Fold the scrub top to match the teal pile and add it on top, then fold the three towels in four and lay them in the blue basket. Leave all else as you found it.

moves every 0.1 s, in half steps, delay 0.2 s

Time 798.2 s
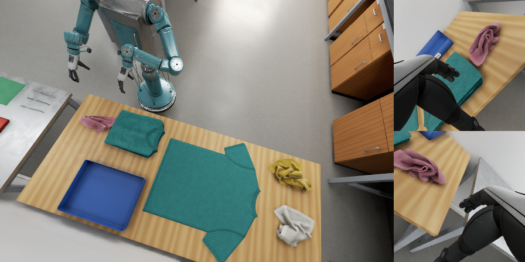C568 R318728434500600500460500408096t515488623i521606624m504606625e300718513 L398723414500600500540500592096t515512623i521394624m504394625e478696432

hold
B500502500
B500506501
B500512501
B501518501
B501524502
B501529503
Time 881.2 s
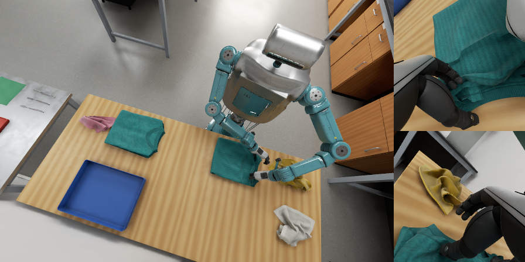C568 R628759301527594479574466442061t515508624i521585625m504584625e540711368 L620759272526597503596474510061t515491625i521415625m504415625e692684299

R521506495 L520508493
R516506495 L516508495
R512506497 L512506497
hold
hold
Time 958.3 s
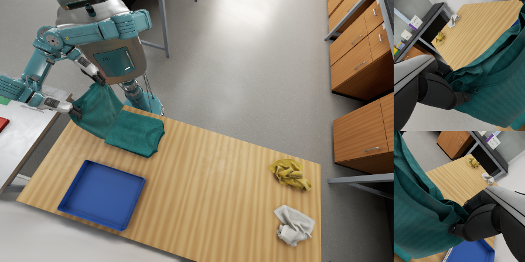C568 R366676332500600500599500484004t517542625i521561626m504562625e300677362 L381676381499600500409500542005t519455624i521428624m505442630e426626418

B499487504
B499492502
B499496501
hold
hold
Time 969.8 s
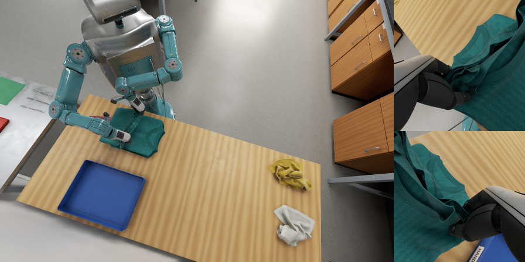C568 R405730320462592506591539487004t517542625i521561626m504562625e337694345 L419730369465592516416461538005t519455624i521428624m505442630e480668400

R528516493500500507500 L526518492504500508500
R528516493501500508500 L528518493504500508500
R525518493501500508500 L526518495502500507500e525524513
R525518493500498507500 L525518493502500507500e521534515
R525520493500498507500 L525518493502500507500e521530515
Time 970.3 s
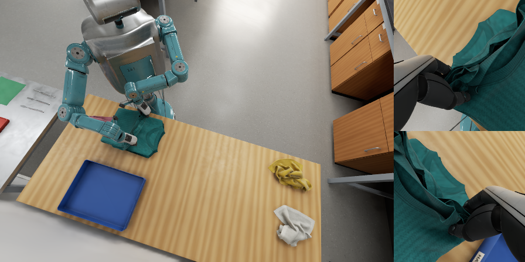C568 R412734318455589507588545487004t517542625i521561626m504562625e347696343 L426734367459589518419455537005t519455624i521428624m505442630e488674403

R526520495500500507500 L525520493502500507500
R526520495501500508500 L525520493504500508500
R525520493501500508500 L525520493506498509500
R525522493500500510500 L525522493506500509500
R524522495500500510500 L525524493503500510500
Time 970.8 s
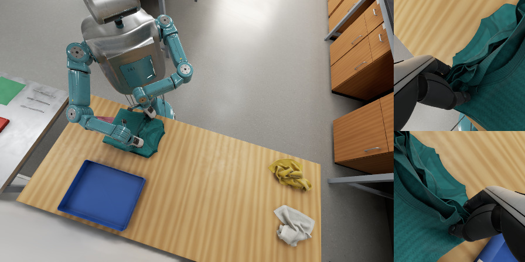C568 R418740316448585507585552488004t517542625i521561626m504561625e358696343 L432740366453585521422448535004t519455624i521428624m505442630e494680407

R524522495500500510500 L524522495503500510500
R522522494500500510500 L524522495504500511500
R522522497502500511500 L524522495504500511500
R522524497502500511500 L522524497504500508500
R524524495500500510500 L522524497504500508500
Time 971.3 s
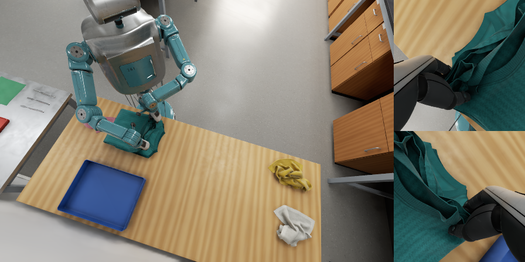C568 R424746315440580508579560489004t517542625i521561626m504561625e369696343 L439746364445579525428439533004t519455624i521428624m505442630e499685411

R522524494501500508500 L524524495504500511500
R521524495501498508500 L522524494504500511500
R521526495500498510500 L521526495504498508500
R521524495500500510500 L520524497504498508500
R518520496500500507500 L517520498502500507500
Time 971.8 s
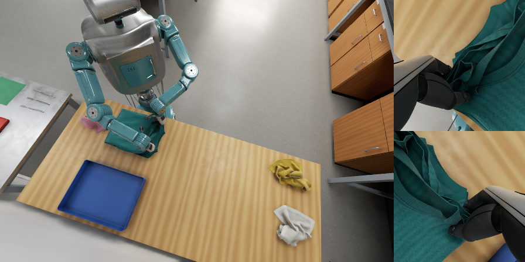C568 R430752314433574510573568490004t517542625i521561626m504561625e383694345 L444752363438573528433432530005t519455624i521428624m505442630e501689415

R511514498501500506500 L512514497501500506500
R506508499 L506508499
hold
R500500500
hold
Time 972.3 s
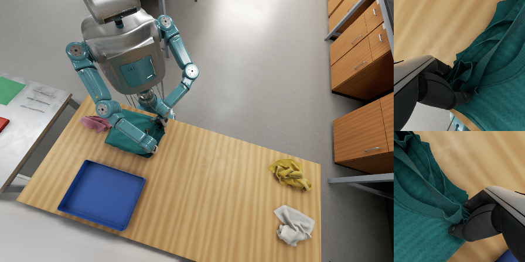C568 R433756313429570510569572490004t517542625i521561626m504561625e395691349 L447756362434569529437428529005t519455624i521428624m505442630e502692417

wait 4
Rt500513494i500490496m501498499 L501500498t498489496i500503500m499514493
R501500498t499499498i500498498m500502500 Lt497503499m499499497
Rt498486500i500506500m500506501 Lt497516500i500503501m499491497
Rt498484500i500508500m500507501 Lt497519500m501493495
Rt498483500i500509500 Lt497520500m501490496
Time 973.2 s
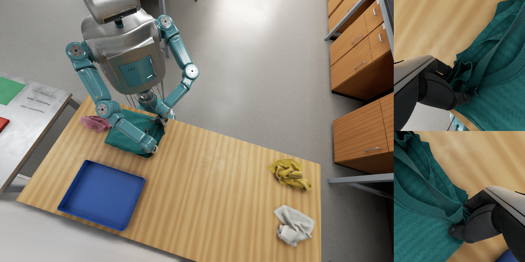C568 R433756313429570510569572490007t517540624i521561625m504563625e395691349 L447756362434570529437428529007t518457624i521429625m503440629e502692417

Rt499492500i500504500m500505500 Lt498512500m500494498
L500500500t499504500m500495499
Rt500501500m500503500 Lt500499500m500496500
Rm500503501 Lt501497500i500501499m500498500
R502500501 Lt501494499i500504499m500500501
L503500500t501491499i500506499m500502501
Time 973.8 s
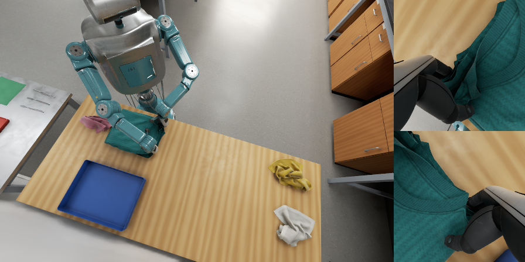C568 R433756313429570510569572490029t515524624i521569625m504568625e395691349 L447756362434570529436428529030t515477624i521431625m504431624e502692417

R503500500 Lt501490498i500506499m500503500
Lt500494499
Lt500498500m500502500
L501500498t499502501i500499501
R501500498 Lt499503501
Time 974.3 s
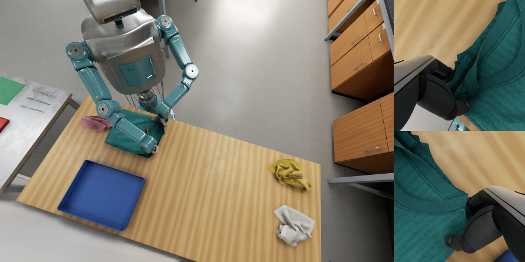C568 R433756313429570510569572490029t515525624i521569625m504569625e396691350 L448756362434570529436428529016t516467622i521438624m504434624e502692417

hold
Rm500501500
Lt500502500
hold
Rm500501501
R502500501 L502498501
R506500499 L506498499501500498500
R510498497500500497500 L511496496498500496500t500501501
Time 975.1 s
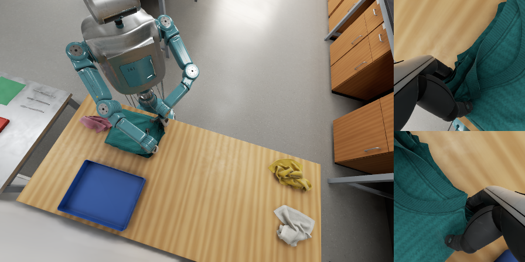C568 R434756313429570510569572490029t515525624i521569625m504569625e396691350 L448756362434570529437428529020t515471623i521436625m504435625e502692417

R516494495499500492500 L516494495498500493500i500499500
R519492494498500489500 L521494495496500492500
R522492494498500489500m500499499 L522492494496500489500
R522492494498500489500 L522492494496500489500
R523492492498500489500 L522492494496500489500e508482496
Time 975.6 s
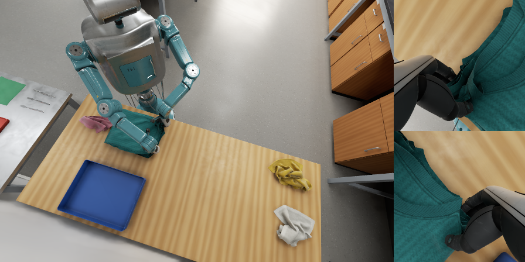C568 R437755312433573510572568490029t515525624i521569625m504570626e397690350 L451755361437573528433432530022t515472624i521436625m504435625e504690417

R522492494498500486500 L521492495494500488500
R522490494498500486500 L520490493494500488500
R516488495498500486500 L519488494495500486500
R515486496498500486500 L518484496495502486500
R511484498498502486500 L517482498494502488500t500503500i500496500m500497500
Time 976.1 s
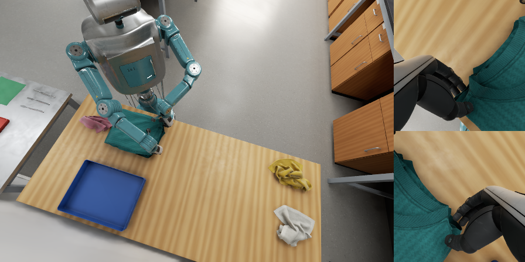C568 R443753310441581508580559488029t515525624i521569625m504569625e397689349 L457753359446581524427441533022t515472624i521435625m504435625e506686416

R510478500498504489500 L513478500496502489500
R507476500498502489500 L512478501496504489500
R506478502498502489500 L509478502496504489500
R503478502498504489500 L509476502496502489500
R504476505498504489500 L509476504496502489500
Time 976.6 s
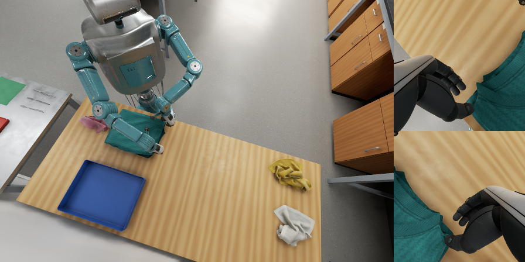C568 R447748310452587507586549486029t515525624i521569625m504569625e391690347 L462748359456587521421451537028t515475624i521432625m504432625e507682416

R501476506498502489500 L509476504496504489500
R501476506498502489500 L508476503496504489500
R500478507498504489500 L506478505494504491500
R500476507498504489500 L508476506494504491500
R500476510498504489500e470502493 L507476508496502489500
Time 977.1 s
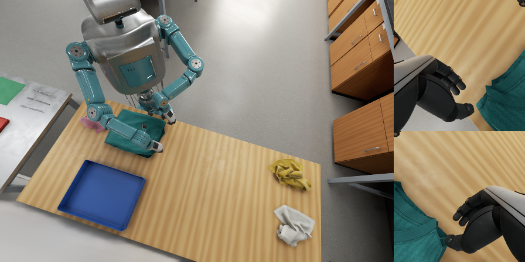C568 R448741311461592507590539483029t515525624i521569625m504569625e383693345 L465741359465592518418461542028t515475624i521431625m504432625e509677416

R500478510498504489500 L505476506496502489500
R500478510498502489500 L504478508494504491500e504478501
R501482508499502492500 L504482508496504492500
R501486506499502494500 L504486505498502493500
hold
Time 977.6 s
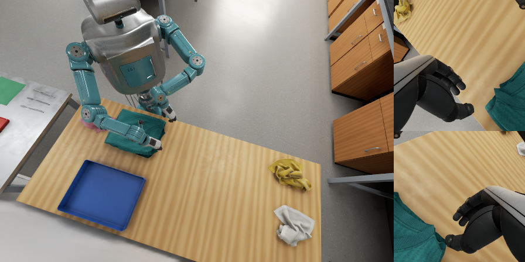C568 R449735313472596506594529479029t515525624i521569625m504569625e376694343 L467735361474596513416471546028t515475624i521431625m504432625e511673416

R500498500501500498500
L500500500
hold
hold
B500500496
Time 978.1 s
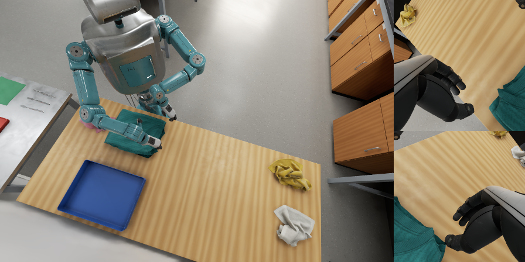C568 R449733314475597506594526478029t515525624i521569625m504569625e374694343 L467733362478597512416474547028t515475624i521431625m504432625e511671416

B500501490
B500502482
B500502475
B499503469
B499503462
B500504455
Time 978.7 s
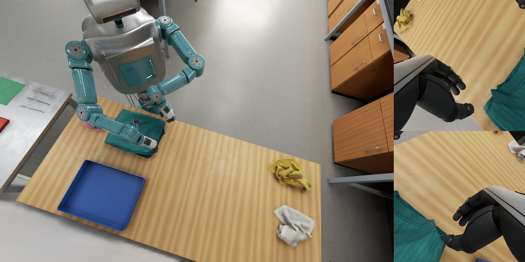C568 R442733312475597507593526473029t515525624i521569625m504569625e369694345 L463733359478597514418474551028t515475624i521431625m504432625e509671411

B500505450
B499505445
B499505439
B499506434
B500506431
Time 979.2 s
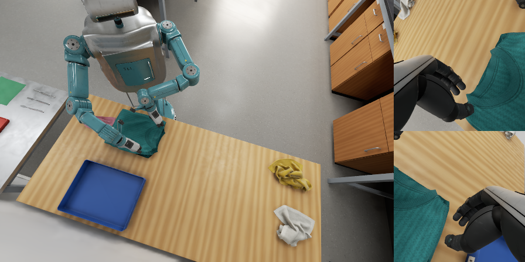C568 R418733309477597512587526457029t515525624i521569625m504569625e352695355 L447734351481597518429474565028t515475624i521431625m504432625e502671394

B500506428
B499507424
B499507422
B499507421
R500500500 B500507420
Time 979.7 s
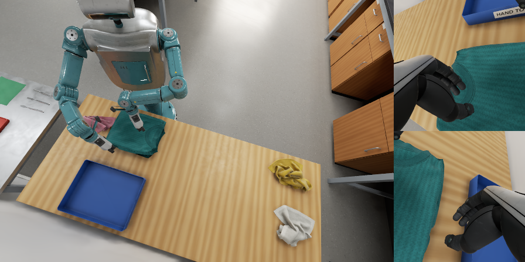C568 R381734313481597517572526435029t515525624i521569625m504569625e330695375 L420733345487597522449474582028t515475624i521431625m504432625e485671372

B500508419
B499508419
B499507420
B500507422
B500507424
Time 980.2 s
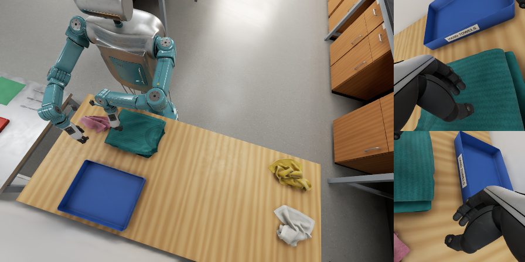C568 R341733329487597523548526416029t515525624i521569625m504569625e313695404 L389733348494597525477474594028t515475624i521431625m504432625e459671353

B499506427
B499506430
B499506434
B500505439
B500505444
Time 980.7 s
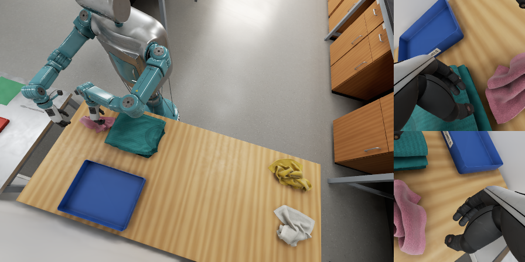C568 R311733355494597525521526406029t515525624i521569625m504569625e305695435 L362733359502597526506474596028t515475624i521431625m504432625e430671343

B499505449
B499504455
B500503461
B500503468
B500502475
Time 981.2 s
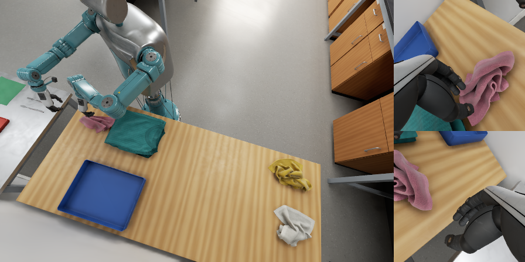C568 R295733379500597526501526403029t515525624i521569625m504569625e306695458 L346733372507597525526474593028t515475624i521431625m504432625e408671342

B500502482
B500501488
hold
hold
hold
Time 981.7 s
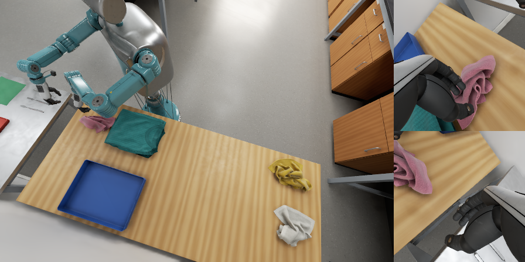C568 R289733389502597526492526404029t515525624i521569625m504569625e307695467 L339733378509597524534474590028t515475624i521431625m504432625e399671343

hold
hold
R509500502t500497500i500503500m500504500 L498500493499506502500t500503500i500497500m500497500
R520500503497502500500t500493500i500507500m500507500 L495500486499514502500t500507500i500493500m500492500
R530500503494504501500 L494500478498522503500
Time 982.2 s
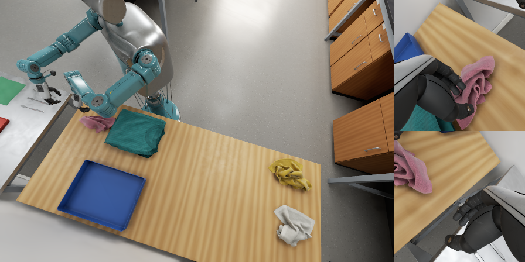C568 R289733389502597526492526404029t515525624i521569625m504569625e307694467 L339733378509597524534474590028t515475624i521431625m504432625e399671343

R538500503494504501500 L493500475496528505500
R542502501496504499500 L493500472496530505500
R543502499496504499500 L493500472495530504500
R543502499494502501500 L494502471495530504500
R543502499494502501500 L495502474496532505500
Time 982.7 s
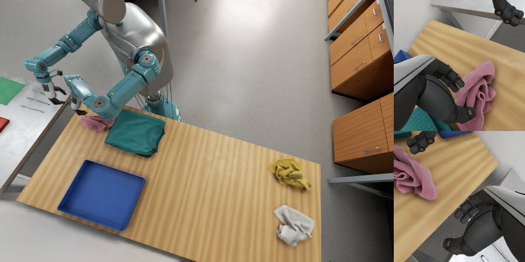C568 R297733390502598522489522403042t515518624i521576625m504575625e308698471 L337733372511597520553478582042t515481624i521424625m504424625e403670339

R544502498494504501500 L496502475496532505500
R544502495494504501500 L496502475496530505500
R544504495496504499500 L495504476496530505500e524492485
R544504495496504499500 L497504478496530505500
R542504494494504501500 L497504478496530505500
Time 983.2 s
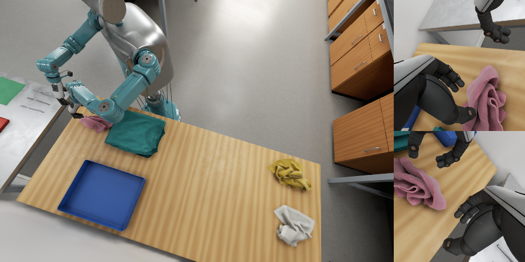C568 R309734389502599517486517402042t515518624i521576625m504575625e310703473 L336734365512599512576483563042t515482624i521424625m504424625e410669334

R543504492494504501500 L498504479498530503500
R544504491494502501500 L498504479498530503500
R543504489494502501500 L499504482496530505500
R543506489494504501500 L499506484496530505500
R544506491496506499500 L500506483496530505500
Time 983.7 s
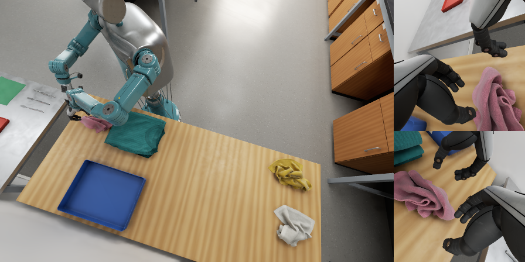C568 R321735387502599512482512402042t515518624i521576625m504576625e314707473 L335735358511599506591488539042t515482624i521424625m504424625e416669331

R544506488496508499500 L502508484499530504500
R542508487497510500500 L502510484500530503500
R544510485496510502500 L502512484500530503500e515494494
R544512485496510502500 L504516485502532504500
R544516485497510500500 L504518485502532504500
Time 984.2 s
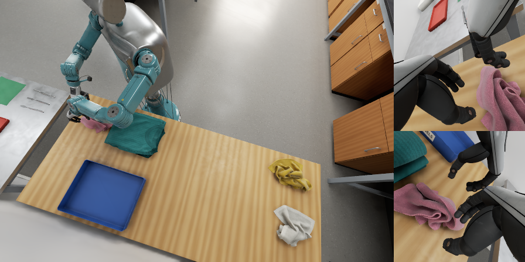C568 R333737383502600507476508403042t515518624i521576625m504576625e319712469 L335737354508600501599492512042t515482624i521424625m504424625e421669329

R543518482497510500500 L505520486500530503500
R544520481496510502500 L505524486500530503500
R544522481496510502500 L506526485500532503500
R543524479497510500500 L508526486499532504500
R544524478497510500500 L508528489501530506500
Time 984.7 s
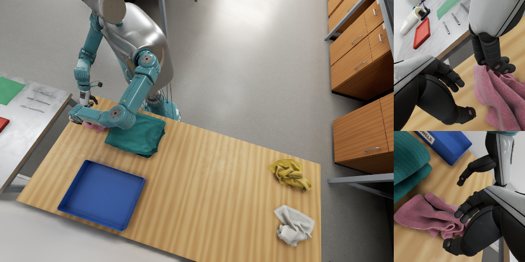C568 R345741379501600504467504406042t515518624i521576625m504576625e326716464 L336742350505600500598495483042t515482624i521424625m504424625e424671328

R544524478496510502500 L508528489501530506500
R542524477496510502500e531508478 L508528489500530503500
R536520482497508500500 L508524493500526503500
R525514486 L505518496500520503500
R513508492500502500500 L502510497
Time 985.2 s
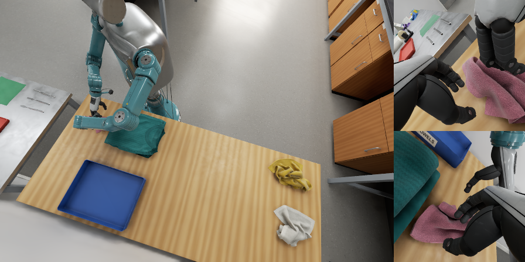C568 R356748373500600501458501409042t515518624i521576625m504576625e336720458 L338750347501600500590499456042t515482624i521424625m504424625e425678329

hold
L500500500
hold
L500502500
L502508501498498499500
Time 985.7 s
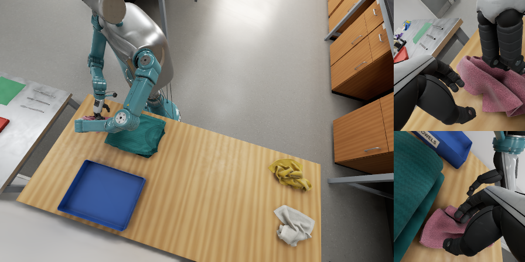C568 R360750371500600500456500410042t515518624i521576625m504576625e339720456 L339752346500600501585501448042t515482624i521424625m504424625e425681329

L503516502498494499500
L506526505500490500500
L508536506500488500500e504506501
L507540508500488500500e500508503
L504540508500488500500e499512504
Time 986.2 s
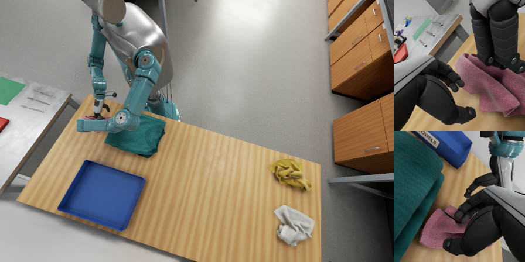C568 R360750371500600500456500410042t515518624i521576625m504576625e339720456 L339756347500600500588500452042t515482624i521424625m504424625e426682330

L505540506500492500500e498516506
L504538505500496500500e497518508
L502532504e495516506
L502524504500498500500
L502512501
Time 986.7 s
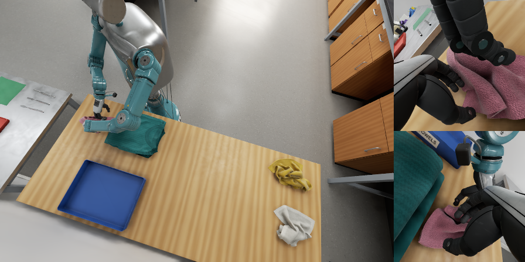C568 R360750371500600500456500410042t515518624i521576625m504576625e339720456 L341766348500600500591500460042t515482624i521424625m504424625e425686331

hold
Li501499501
hold
Lt501496500i500501501m500502501
Lt500494500i500504500m500504500
Li500505500m500505500
Lt500495500i500505500m500505500
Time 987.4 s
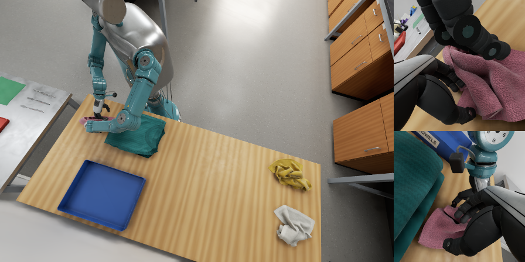C568 R360750371500600500456500410042t515518624i521576625m504576625e339721456 L341769349500600500592501461042t515482624i521425625m504424625e425687331

Lt500496500i500505500m500505500
Lt500496500i500505500m500505500
Lt500496500i500505500m500505500
Lt500496500i500505500m500505500
Lt500496500i500506500m500505500
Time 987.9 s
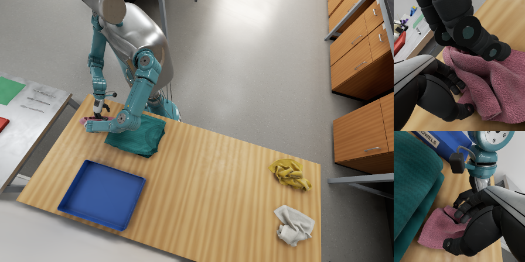C568 R360750371500600500456500410042t515518624i521576625m504576625e339721456 L341769349499600500592501461029t515474624i521430625m504432625e425687331

Lt500495500i500506500m500505500
Li500506500m500505500
L504508498t500495500i500507500m500505500
Lt500495500i500507500m500505500
L504508498t500495500i500502499m500505500
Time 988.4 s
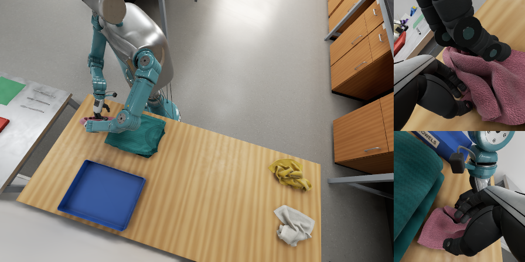C568 R360750371500600500456500410042t515518624i521576625m504576625e339721456 L340768349499600501592501461017t515469625i521435626m504439625e425687331

Lt500494500i500500499m500505500
Lt500494500m500505500
Lt500494500m500505500
Lt500493499m500506499
Lt499491499m500507499
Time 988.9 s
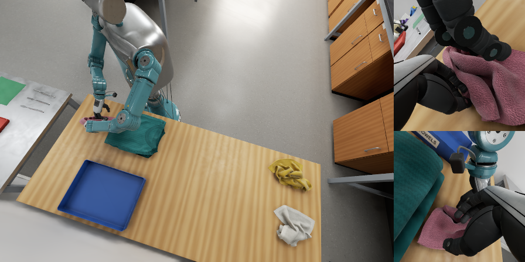C568 R360750371500600500456500410042t515518624i521576625m504576625e339721456 L341769349500600500592501461006t516463625i521438625m504446626e425687331

Lt499494499m500502499
Lt500491497i500505499m500504498
Lt501484494i500509498m500506497
Lt501481492i500512496m501508496
hold
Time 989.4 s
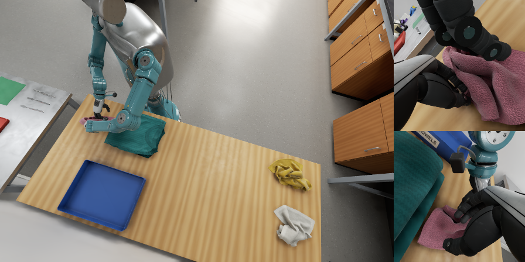C568 R360750371500600500456500410042t515518624i521576625m504576625e339721456 L341768349500600500592500460001t516459626i521438625m504448626e425687331

Li499509497
Lt501491496
hold
hold
L501504498
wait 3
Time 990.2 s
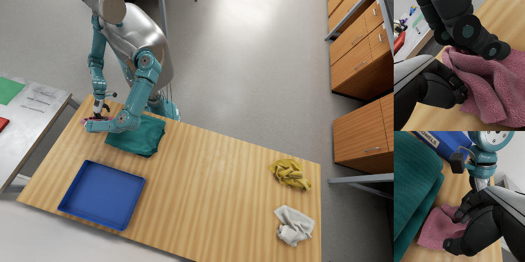C568 R360750371500600500456500410042t515518624i521576625m504576625e339721456 L341769349500600500592500460000t516450622i521442624m505452625e425687331

hold
L502504497
hold
hold
L501504498
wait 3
L499504494
L498504489
L495504484
L493504482
L492504481
L493504480
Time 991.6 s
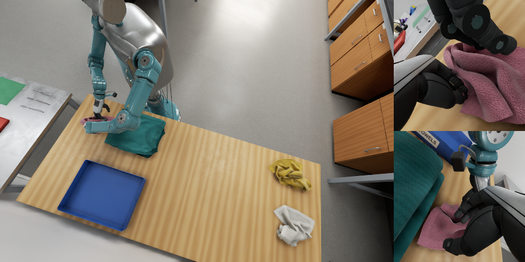C568 R360750371500600500456500410042t515518624i521576625m504576625e339721456 L340769347500600500592500460000t516450622i521442624m505452625e424688332

L493504480
L493504480
L493504480
L493504480
L492506481
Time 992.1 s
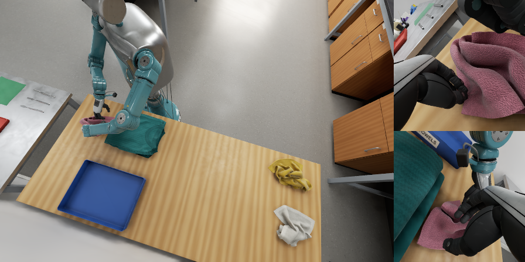C568 R360750371500600500456500410042t515518624i521576625m504576625e339721456 L338769342500600500592500460000t516450622i521442624m505452625e423689333

L492506481
L495504484
L497504488
L499506492
hold
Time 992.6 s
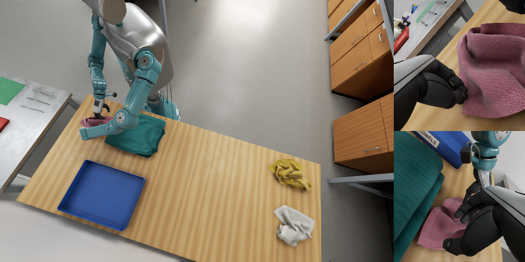C568 R360750371500600500456500410042t515518624i521576625m504576625e339721456 L335769338500600501592500460000t516450622i521442624m505452625e420691335

hold
L501502498t501491496m500503498
L501500498t500501499i500501499m499496500
L501498498t499519503i500490501m499484502
L501494498t499531503i500486501m499475502
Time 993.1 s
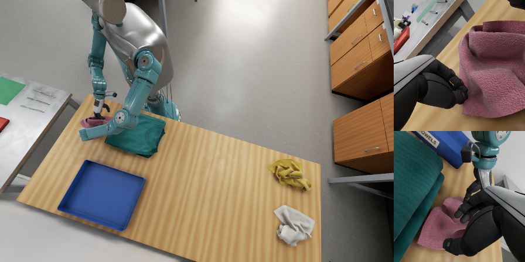C568 R360750371500600500456500410042t515518624i521576625m504576625e339721456 L335769337500600500592500460000t516451622i521442625m505452625e420691335

L498492499t499528503i500484501m500478502
L500490500t500519500i500485500m500488499
L500490500t500508499i500493500m500493499
L502492501500498503500
L502492501i500501500
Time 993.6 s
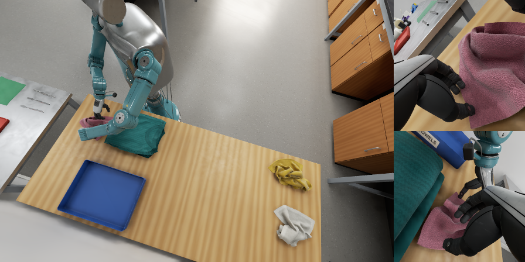C568 R360750371500600500456500410042t515518624i521576625m504576625e339721456 L335767337500600500592500460037t515479625i521426625m504428626e420690334

L503492502502498504500
L503492502502498504500
L505494504502498504500
L505494504
L505494506502498501500
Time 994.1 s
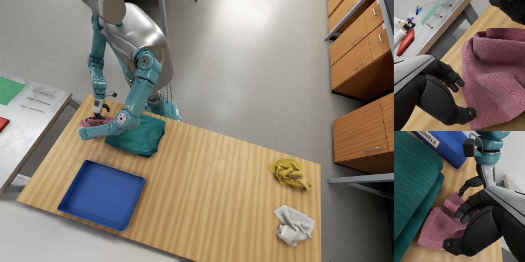C568 R360750371500600500456500410042t515518624i521576625m504576625e339721456 L336765337497600501592503462044t515483624i521423625m504424625e423689333

L504496505502498501500
L503496502500498503500
hold
hold
hold
